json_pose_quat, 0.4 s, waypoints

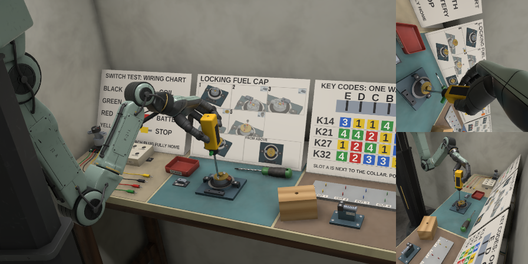R 476 -337 207, -14 -62 -77, 97 -23 0, 36, tips 18 28 148, 26 82 149, 4 83 150, -16 84 145. Camera -899 -640 949, 86 21 -46, 15 -98 -16
{"arm": {"position": [0.476, -0.337, 0.207], "rotation": [0.211, 0.736, 0.585, -0.266], "gripper": 0.036, "thumb": [0.018, 0.028, 0.148], "index": [0.026, 0.082, 0.149], "middle": [0.004, 0.083, 0.150], "ring": [-0.016, 0.084, 0.145]}}

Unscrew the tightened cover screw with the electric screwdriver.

{"arm": {"position": [0.475, -0.337, 0.204], "rotation": [0.204, 0.736, 0.588, -0.266], "gripper": 0.021, "thumb": [0.023, 0.064, 0.137], "index": [0.027, 0.063, 0.144], "middle": [0.005, 0.072, 0.146], "ring": [-0.015, 0.078, 0.144]}}
